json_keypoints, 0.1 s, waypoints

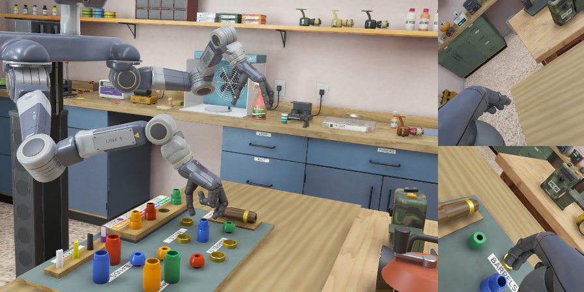R 648 -158 90, 0 0 -100, 91 42 0, 43, tips 15 18 124, 24 76 125, 7 75 126, -10 40 66, -21 39 59. L 559 275 317, -1 0 -100, -99 -17 1, 96, tips 15 12 123, 21 -106 124, 4 -106 125, -13 -107 122, -28 -104 102. Base. Camera 1200 -1142 511, -46 86 -22, 88 48 6
{"right": {"points": [647.9, -157.9, 209.5, 619.5, -171.4, 89.6, 676.2, -144.8, 89.5], "thumb": [14.8, 17.9, 124.3], "index": [23.9, 75.8, 125.3], "middle": [6.7, 75.3, 125.7], "ring": [-9.7, 40.2, 65.8], "little": [-21.0, 39.4, 59.3]}, "left": {"points": [560.0, 275.6, 436.5, 502.1, 265.3, 316.9, 616.4, 285.2, 316.2], "thumb": [15.1, 12.0, 123.1], "index": [21.1, -105.7, 124.2], "middle": [4.0, -106.2, 125.3], "ring": [-12.5, -106.9, 121.5], "little": [-28.1, -104.4, 102.2]}, "base": [0.0, 0.0, 0.000]}

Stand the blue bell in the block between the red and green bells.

{"right": {"points": [647.5, -159.5, 204.8, 619.2, -171.4, 84.6, 676.2, -144.9, 85.0], "thumb": [14.8, 17.8, 124.3], "index": [23.8, 76.1, 125.3], "middle": [6.7, 75.4, 125.7], "ring": [-9.8, 40.3, 65.2], "little": [-21.5, 39.5, 58.4]}, "left": {"points": [559.9, 275.4, 436.6, 502.1, 265.2, 316.9, 616.4, 285.1, 316.2]}, "base": [0.4, 0.3, 0.000]}
